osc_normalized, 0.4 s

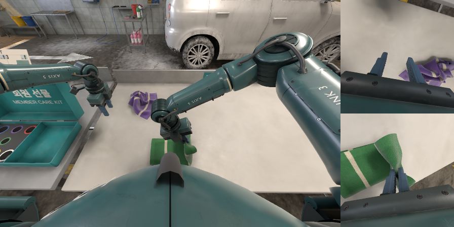R 364 -64 935, 1 -44 -90, 0 -90 44, 8. L 523 313 962, 0 0 -100, 100 0 0, 47. Base. Head 0 48. Camera 108 0 1391, 67 0 -74, 0 -100 0

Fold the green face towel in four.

[0.001, 0.188, -0.081, -0.136, 0.006, -0.002, 0.93, 0.000, 0.000, 0.000, 0.000, 0.000, 0.000, 0.14, 0.000, 0.000, 0.000, 0.000, 0.000]
